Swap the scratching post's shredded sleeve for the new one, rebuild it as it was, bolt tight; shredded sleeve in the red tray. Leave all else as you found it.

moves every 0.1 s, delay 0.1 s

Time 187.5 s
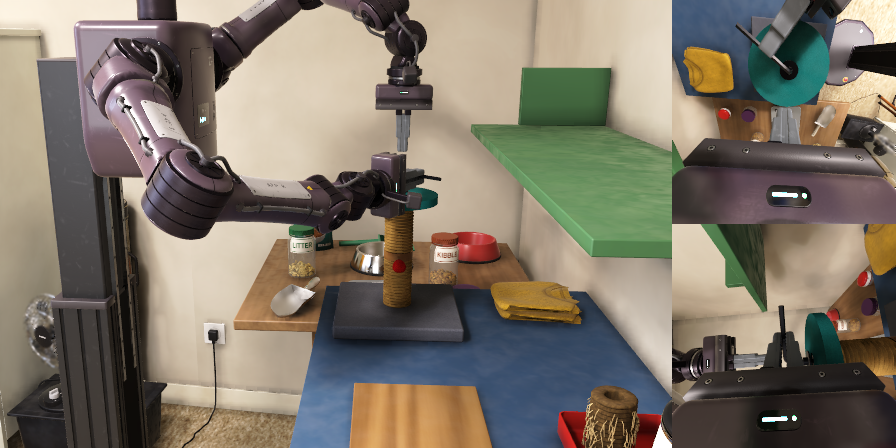C515 R540564567568500574500600500006e452549454 L533555588500600500400500507000e483471642

R494500494500519499500e499517510
R494500495499518500500
R496500496499511501500
R498500498500504500500
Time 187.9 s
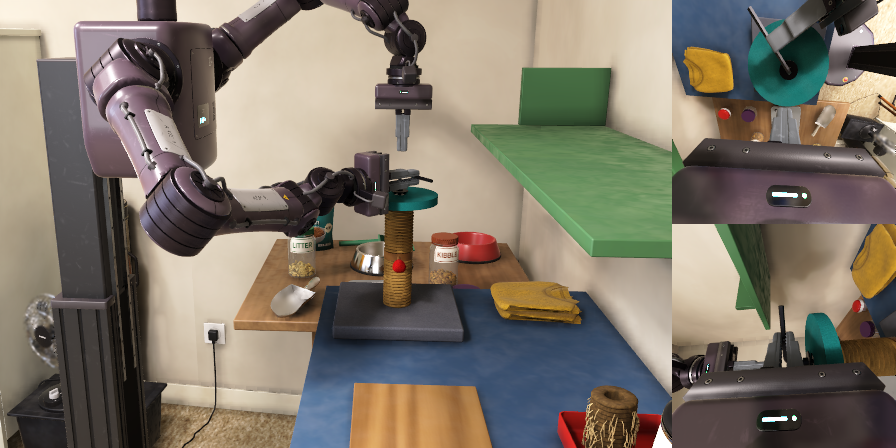C515 R538564565585500553500600500006e451556458 L533555588500600500400500507000e483471642

hold
hold
R500500499499500500536
hold
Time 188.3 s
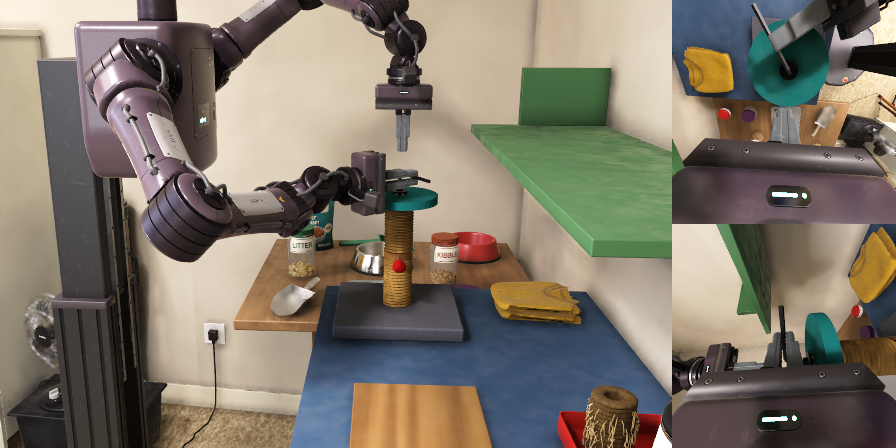C515 R538564565585500552500600501006e451556458 L533555587500600500400500507000e483471642

hold
hold
hold
hold
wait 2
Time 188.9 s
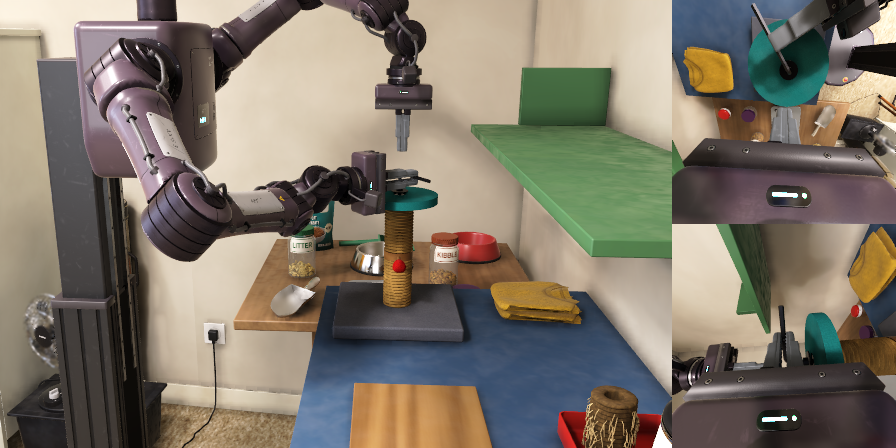C515 R538564565585500552500600500018e451556458 L533555587500600500400500507000e483471642

hold
hold
hold
hold
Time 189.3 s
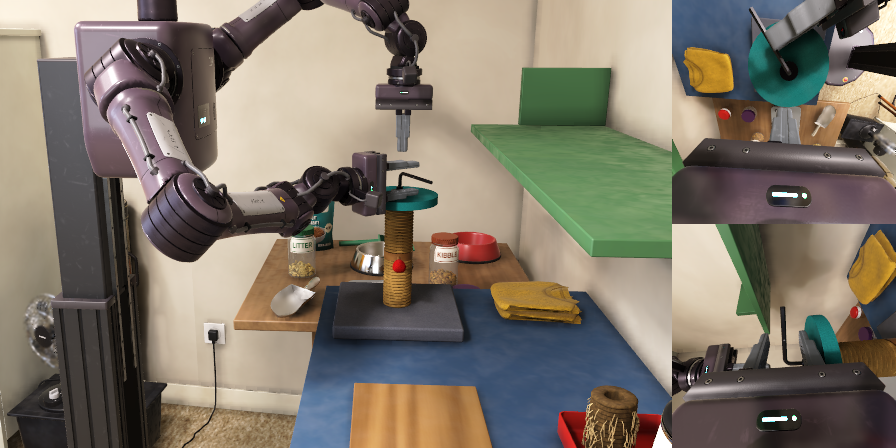C515 R538564565585500552500600500042e451556458 L533555587500600500400500507000e483471643

L499500501
L500505500
R498500499 L500511500
R492500492 L501519500
R487499483 L501524500
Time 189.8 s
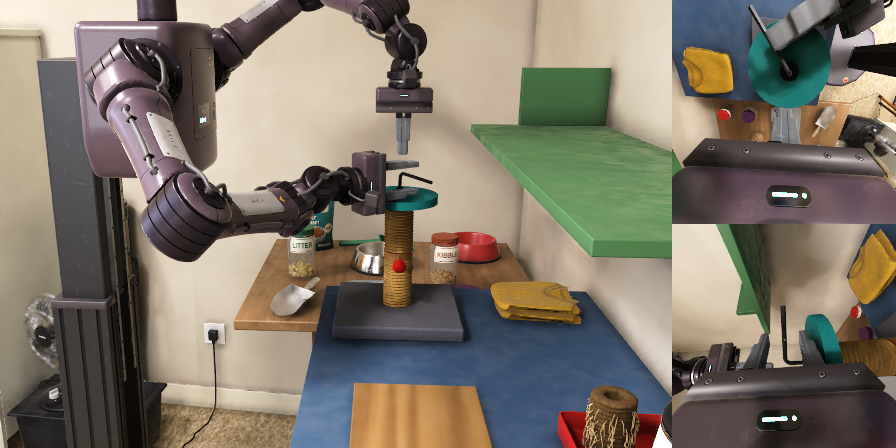C515 R538564565585500552500600500042e451556458 L534558587500600500400500507000e484472642

R485499477500497500500 L500521500
R487499476500494500500 L502514498
R496499484500489499500 L514507490
R506500492500485499500 L526502480
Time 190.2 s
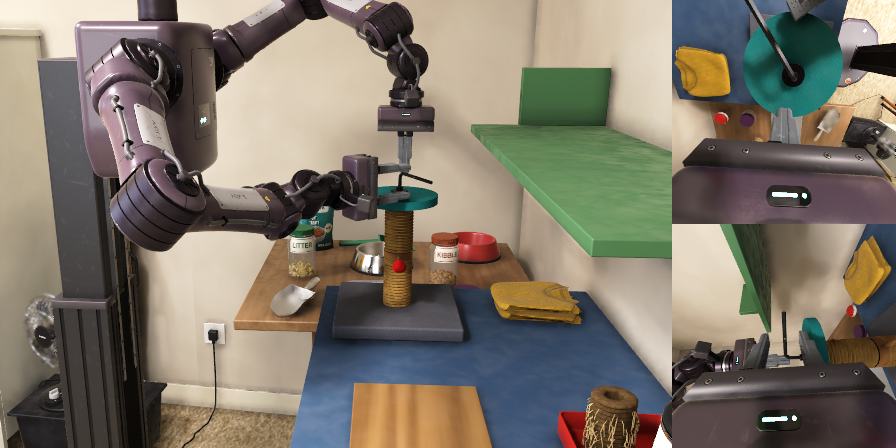C515 R533564555583500556500600500042e443549450 L535567587500600500400500507000e487476642

R514501497500482500500 L525500469
R516501499500481501500 L514500462e506505456
R514500500500481501500 L498499461
R512499501500481500500e519493505 L483498464
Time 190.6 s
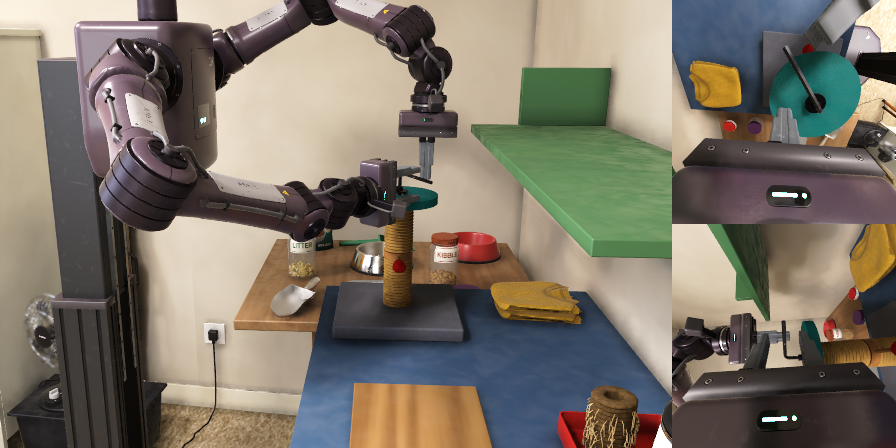C515 R539565553564500577500600500042e445541447 L545568572499600501400499507000e491479623

R512499502500481499500 L465498472
R512499503500482500500 L452499483
R510500502499486500500 L450500504
R507499502499490500500 L454500524
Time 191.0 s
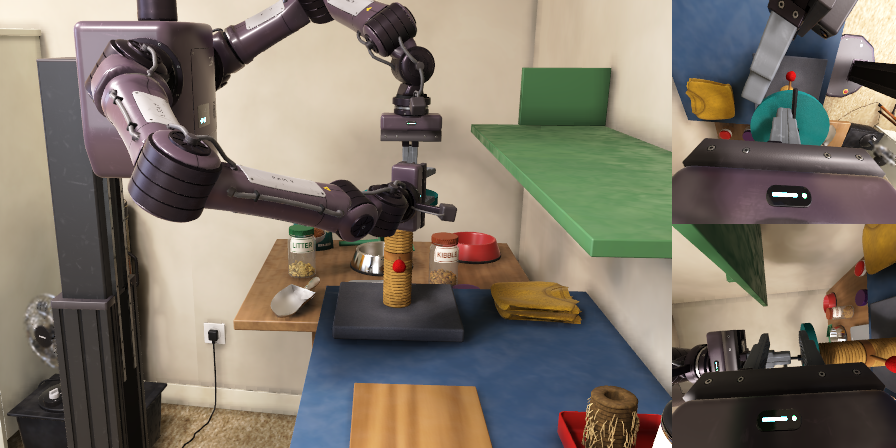C515 R545565553541500591500600501042e453540451 L529567561500600500400500507000e491478626

R503500502500494500500 L469499541e493495544
R500499502 L488499551e490496543
L511500549e492500532
L531500539
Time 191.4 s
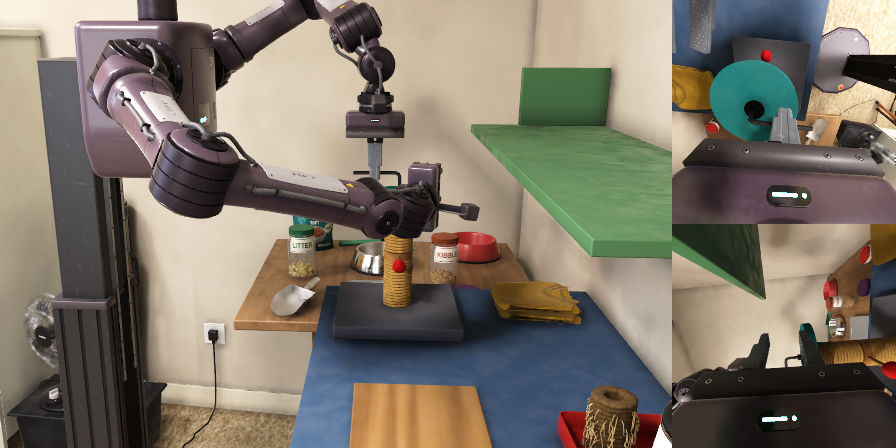C515 R546565553534500594500600500042e455540452 L520567579500600500400501507000e487476645

L545500519
L550500499
L542500476
L528499459
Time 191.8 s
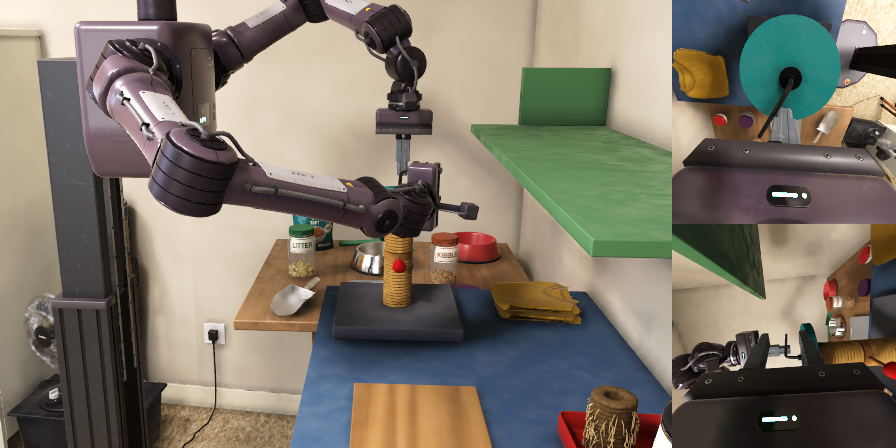C515 R546565553534500594500600500042e456540452 L539567584499600500400499506000e491479635

L505499451e506506450
L484499452e501502463
L464499465
L451500483
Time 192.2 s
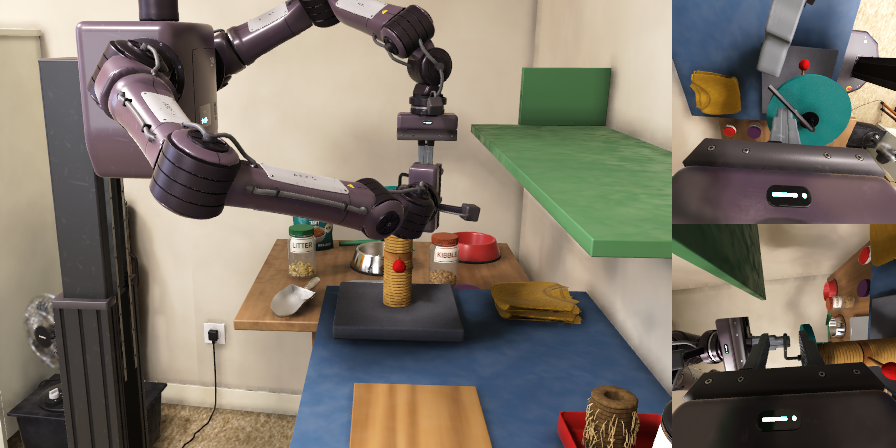C515 R547565553534500594500600501042e455540452 L541568566499600501400499507000e492480621

L450500507
L456499528
L472499543e492495544
L491500551
